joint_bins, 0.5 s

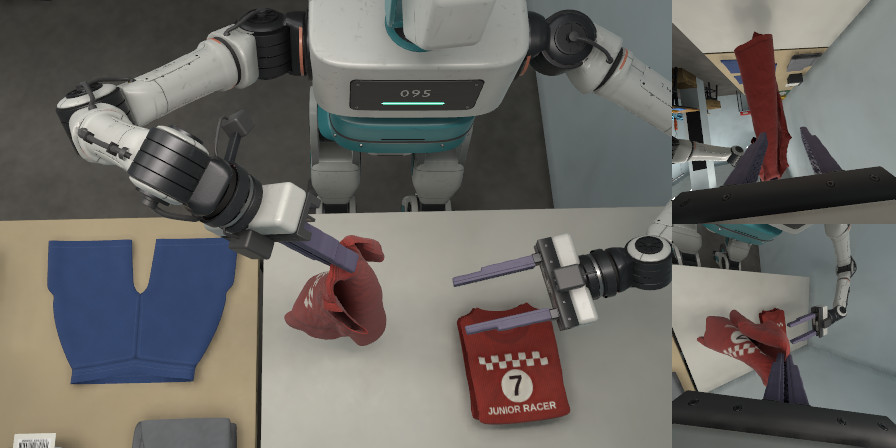R joints 120 44 -70 84 127 -92 72, 445 -112 524, 17 64 -75, 17 73 67, 3. L joints 67 62 -57 111 138 -42 -52, 473 69 364, 20 -96 -19, 98 20 0, 60. Torso joints 345. Base. Camera 621 -116 1246, -29 -1 -96, 0 100 -1

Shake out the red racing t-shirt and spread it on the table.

129 127 128 127 128 127 128 2 134 62 121 55 143 76 85 96 127 128 128 128
